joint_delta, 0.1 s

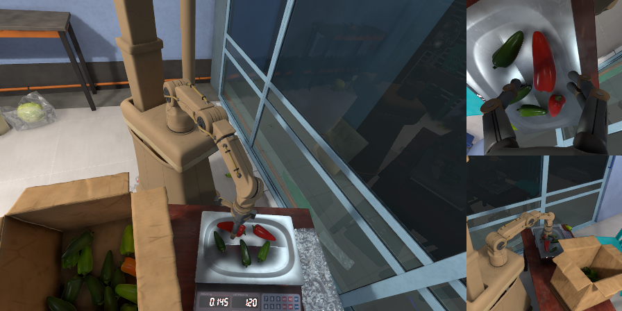R joints 13 72 45 -21 74 -149, 478 -98 150, 0 0 -100, -42 91 0, 69, tips 0 -42 122, 10 41 123, -10 41 123. Torso joints 316. Camera 606 -394 825, -38 56 -73, 73 67 14

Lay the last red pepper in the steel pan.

R499407580494518494531t500482500i500517500m500517500
